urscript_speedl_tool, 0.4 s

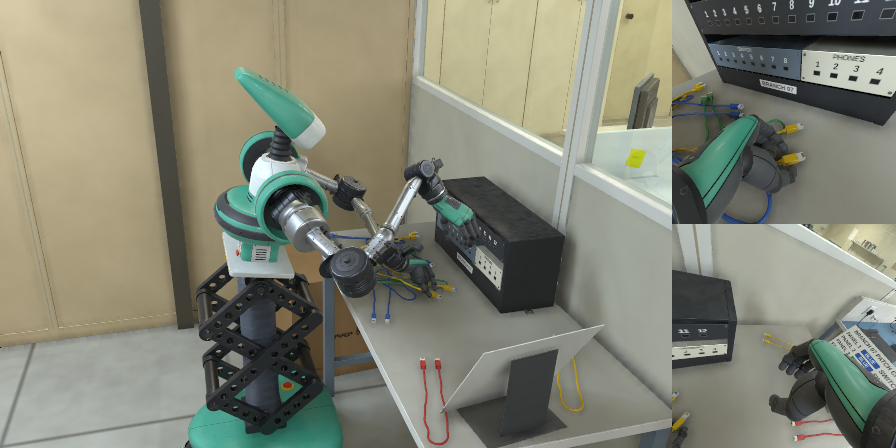R 331 725 1524, 9 98 18, 90 0 -44, 40, tips 15 19 124, 21 74 125, 4 74 125, -13 75 122, -28 77 109. L 300 994 1709, 47 85 -24, -50 3 -87, 14, tips 15 -26 124, 15 -67 125, 6 -43 74, -10 -40 66, -22 -39 59. Base. Camera 1776, 0 41 91, 100 0 0

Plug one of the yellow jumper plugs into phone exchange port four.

speedl(in_tool([0.000, 0.000, 0.000, 0.00, 0.00, 0.00]), a=5) # right
rq_move(149) # right
set_thumb([0.000, 0.000, 0.000]) # right
set_index([0.000, 0.000, 0.000]) # right
set_middle([0.000, 0.000, 0.000]) # right
set_ring([0.000, 0.000, 0.000]) # right
set_little([0.000, 0.000, 0.000]) # right
speedl(in_tool([-0.005, -0.004, 0.010, 0.00, 0.00, 0.00]), a=5) # left
rq_move(217) # left
set_thumb([0.000, 0.000, 0.000]) # left
set_index([0.000, 0.000, 0.000]) # left
set_middle([0.000, 0.000, 0.000]) # left
set_ring([0.000, 0.000, 0.000]) # left
set_little([0.000, 0.000, 0.000]) # left
set_base([0.000, 0.000, 0.000])
